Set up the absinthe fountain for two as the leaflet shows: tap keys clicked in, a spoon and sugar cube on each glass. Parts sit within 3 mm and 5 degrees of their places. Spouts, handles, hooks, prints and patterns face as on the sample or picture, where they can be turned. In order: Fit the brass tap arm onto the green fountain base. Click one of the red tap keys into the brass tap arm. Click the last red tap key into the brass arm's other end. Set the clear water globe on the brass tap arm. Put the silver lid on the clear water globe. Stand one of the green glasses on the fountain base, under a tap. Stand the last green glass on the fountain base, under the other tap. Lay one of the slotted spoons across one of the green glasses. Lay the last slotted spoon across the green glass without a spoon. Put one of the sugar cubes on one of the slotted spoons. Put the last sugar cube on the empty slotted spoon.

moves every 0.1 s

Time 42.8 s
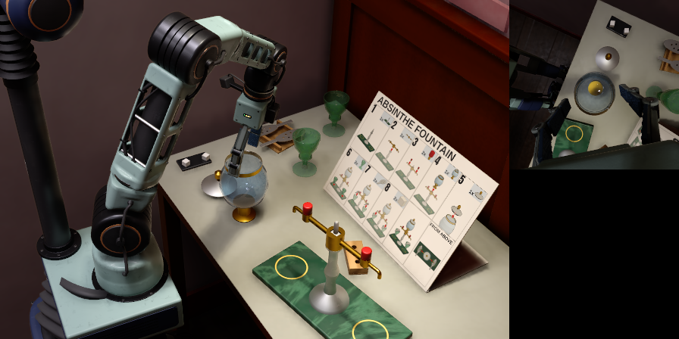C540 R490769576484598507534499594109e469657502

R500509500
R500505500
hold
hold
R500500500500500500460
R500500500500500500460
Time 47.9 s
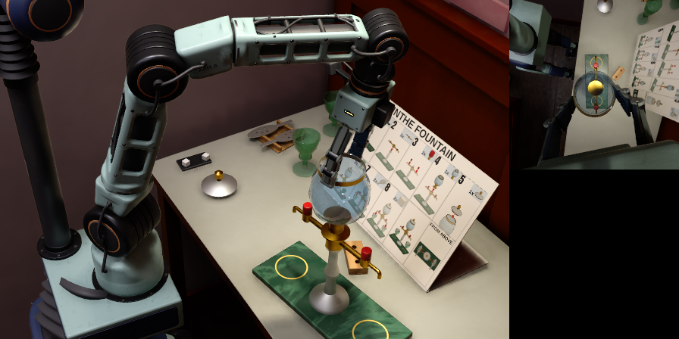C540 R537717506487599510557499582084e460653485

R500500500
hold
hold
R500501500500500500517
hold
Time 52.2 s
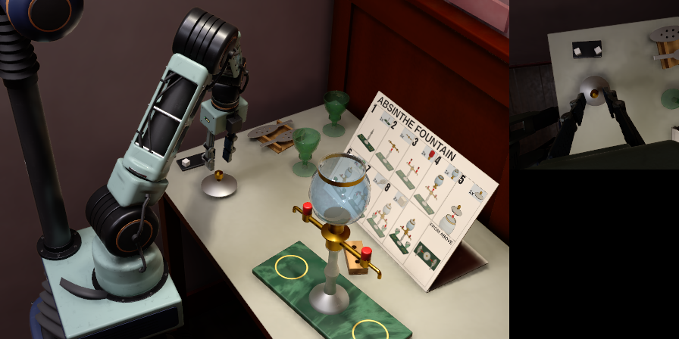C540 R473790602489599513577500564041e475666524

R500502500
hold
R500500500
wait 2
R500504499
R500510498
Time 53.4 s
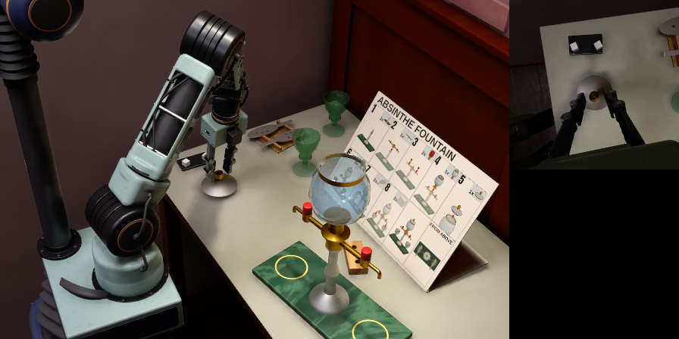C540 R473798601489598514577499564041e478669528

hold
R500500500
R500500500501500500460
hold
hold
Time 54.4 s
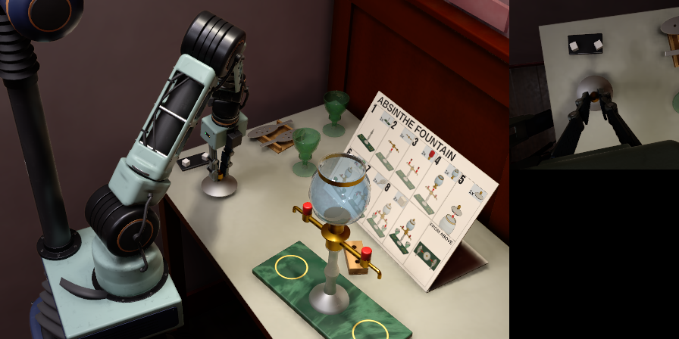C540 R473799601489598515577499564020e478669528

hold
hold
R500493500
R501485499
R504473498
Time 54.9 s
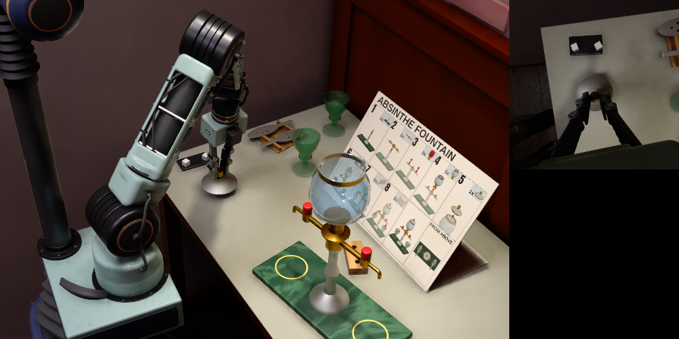C540 R473796601489598515577499564020e477668527

R509463495
R515456490
R521454486
R526456483
R529458481
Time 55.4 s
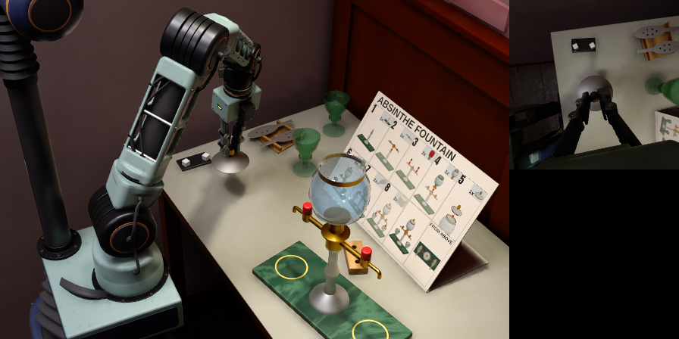C540 R482774595489598515577499564020e471660512

R531459479499501500500
R531461478
R531463478
R532463477
R532463475499501500500
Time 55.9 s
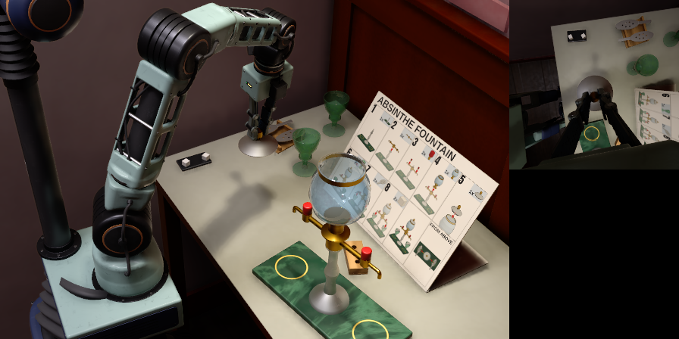C540 R499752584489598514577499564020e464655502

R532464475
R532464474500502499500
R531465473
R529464472499501500500
R529464472499501500500
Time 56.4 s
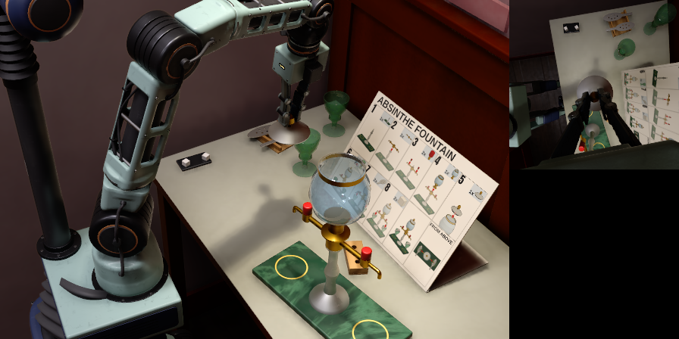C540 R516732569490598514579499562020e462654498

R528465470499502500500
R526465469499502500500
R524465467499503499500
R522466465499503499500
R520467463499503500500
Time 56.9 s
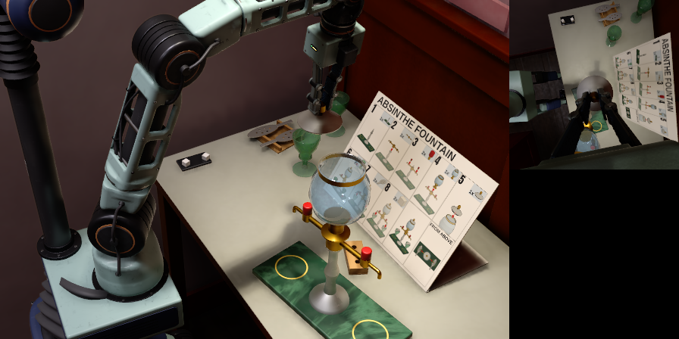C540 R530713552492599514581499558020e464654495

R518470460499503500500
R515473456500504500500
R510476453500505500500
R506482450500506500500
R502489449500506500500
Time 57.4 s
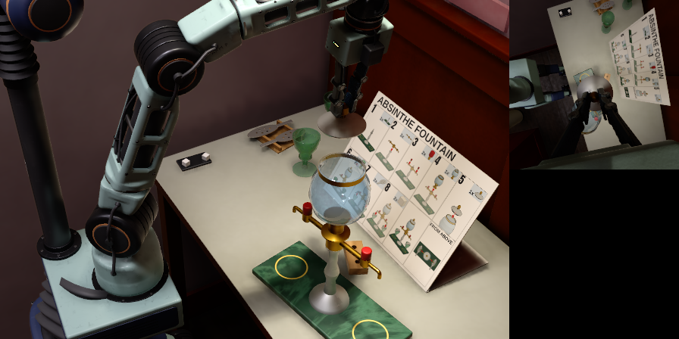C540 R538699528493599514586499551020e463654490

R498496449500506501500
R496502454500506501500
R496508466500505501500
R496510478500503500500
R498508489
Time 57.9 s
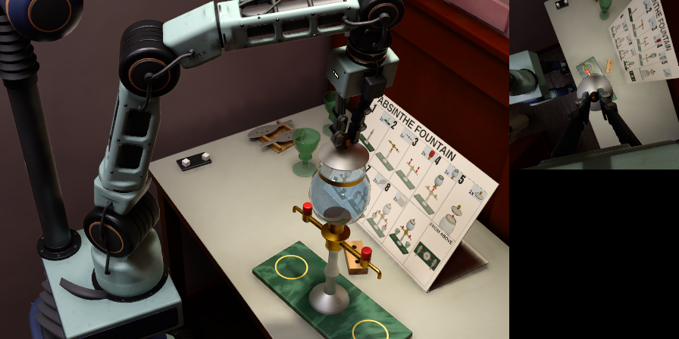C540 R537701507493598516590499543020e457652487

R499504496
R500502500
hold
hold
hold
R500503501500501500500
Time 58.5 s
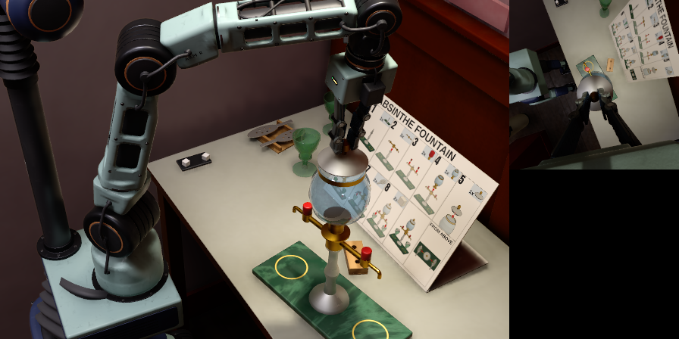C540 R536702506493598516590499543020e456652487

R500506502
R500508502
R500508501
R500506500
R500504500
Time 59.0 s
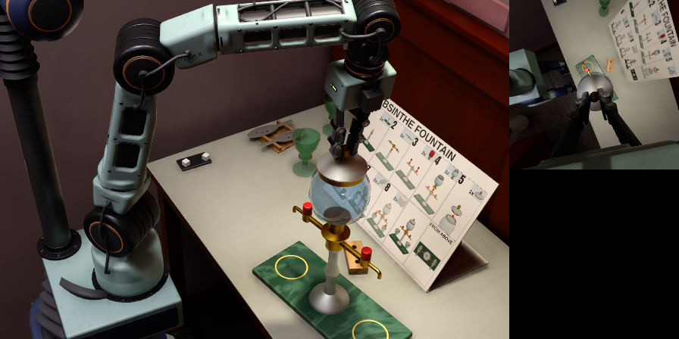C540 R537706506493598516591499542020e455652488

hold
hold
R500501500500500500515
hold
hold
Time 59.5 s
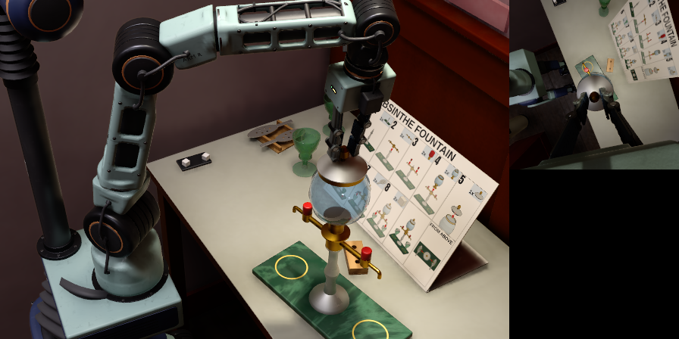C540 R537707506494598516591499542034e455652488

hold
hold
hold
R500493500
R500486500
R500478502500501500500
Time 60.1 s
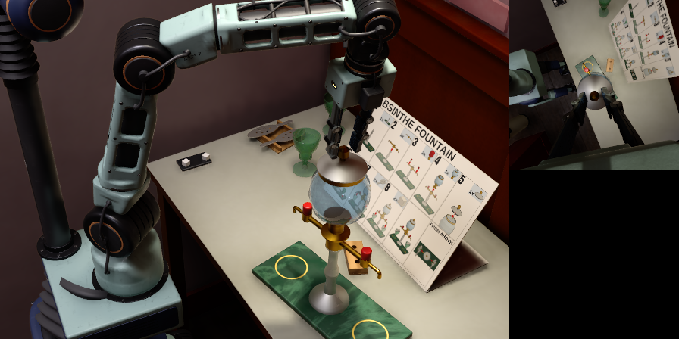C540 R536704506494598516591499542035e455652488

R502475507500503500500
R504481519499506500500
R506493532499510500500e509502500
R507506543499514500500
R507515546500516500500
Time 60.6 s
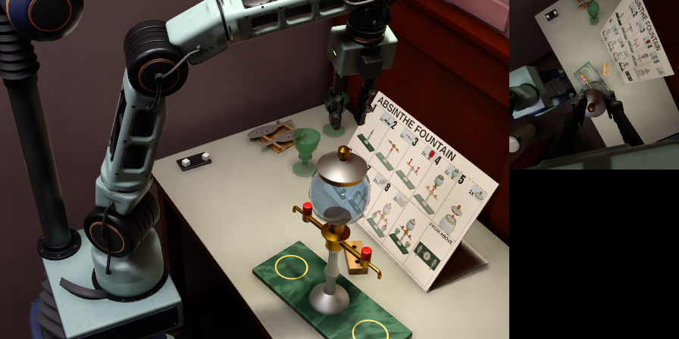C540 R538697519496599516596499528035e460653488

R506522550500516500500
R505525548499517500540
R505527547500517500540
R503529546500517499540
R501530544500517499540
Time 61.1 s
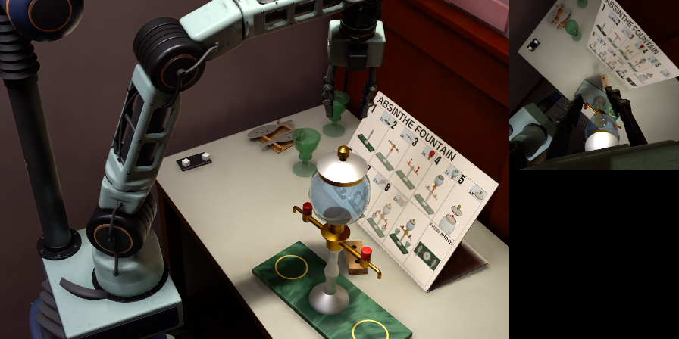C540 R541711545500599515600500497061e464654493

R500532544501517500533
R499533543501517500500
R497534543500517500500
R495534542501517499500
R495535542501518499500
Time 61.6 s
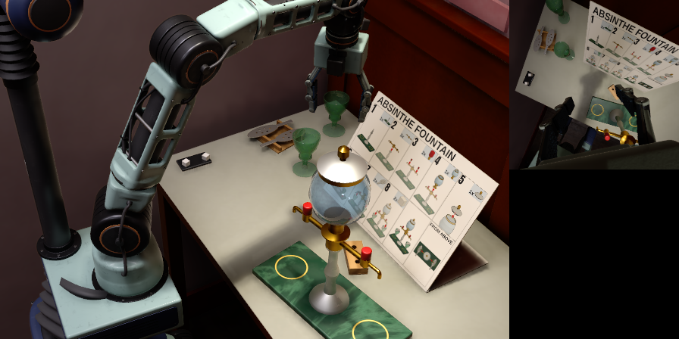C540 R539729569505599514594500466094e470657501

R494534540501518500500
R493535541501517500500
R493535541501517499500
R492535540501517499500
R492535540501518499500
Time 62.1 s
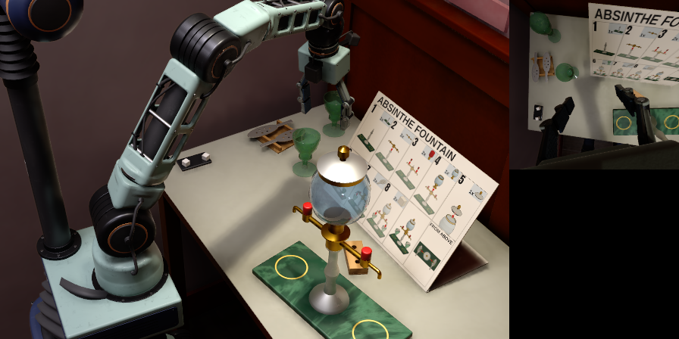C540 R535748591510599513578500437094e477663513

R492535540501518499500
R491535540501517499500
R491535540501517499500e510520532
R492534538501517499500
R493532534501515500500
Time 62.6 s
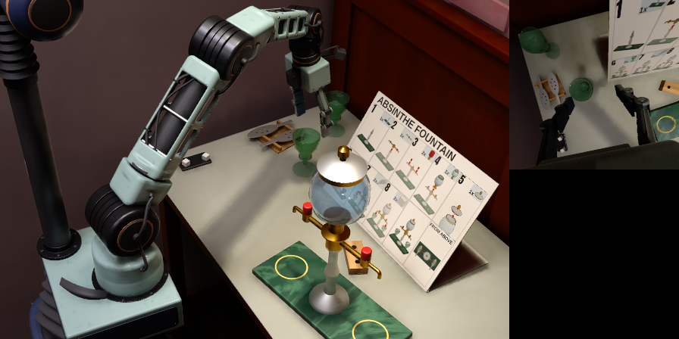C540 R530767612514599509553500415094e482673531

R494525526501511500500
R496518516501507499500
R498510508501504499500
R499505503
R500502501
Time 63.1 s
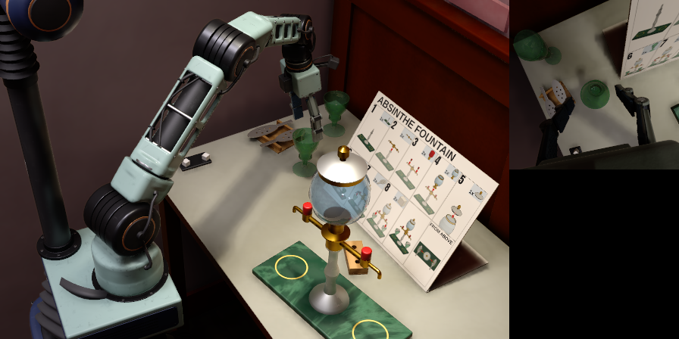C540 R528776621516598508542501409094e482679540

hold
hold
R500504500
R499509500
R499515499
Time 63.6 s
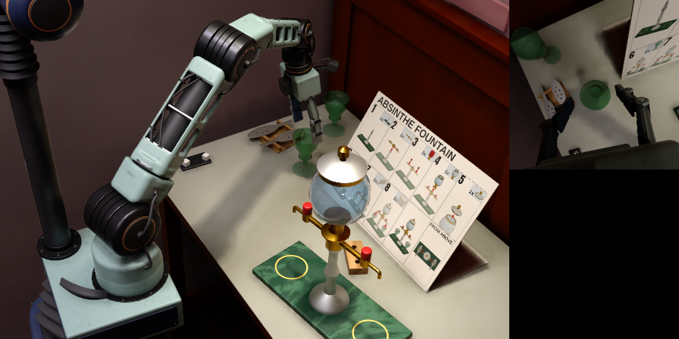C540 R528779621516598508542501409094e482680540

R500516500
R500514500
R500511500
R500506500
hold
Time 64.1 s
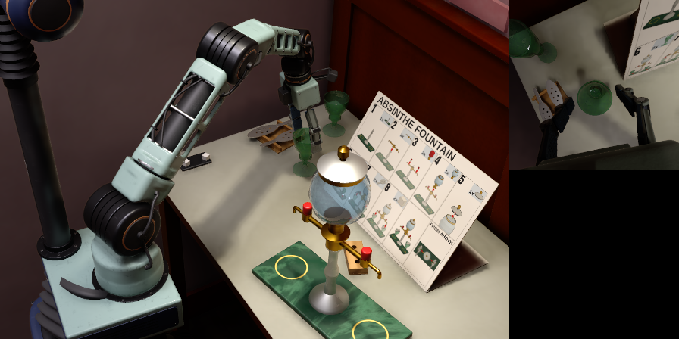C540 R528785621516598508542501409094e483682542

hold
R500500500500500500471
hold
hold
hold
hold
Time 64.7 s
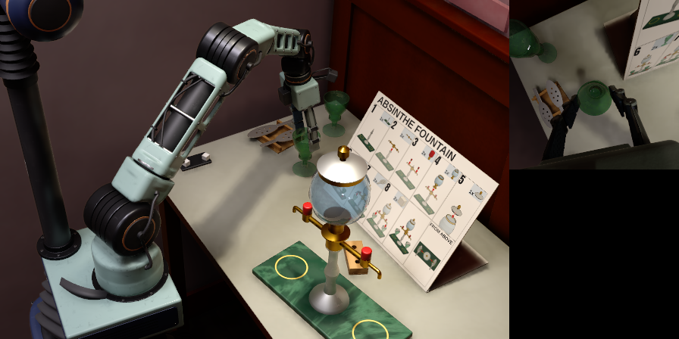C540 R528785621516598508542501409068e483682542

hold
hold
R500500500500500500495
hold
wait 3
R500494500
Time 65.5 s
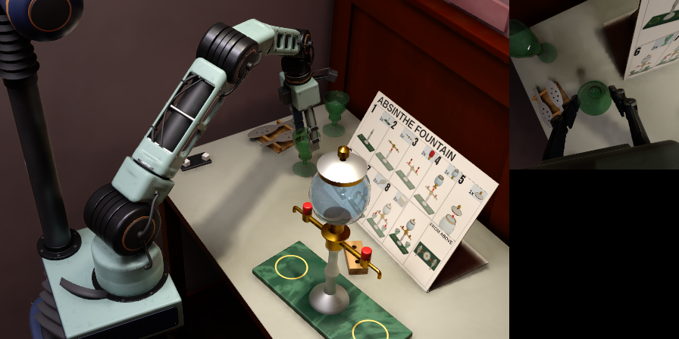C540 R528785621516598508542501409068e483682542

R500488499
R499485495500502500500
R497487489500504500500
R493489476500509500500
R489490463500513500500
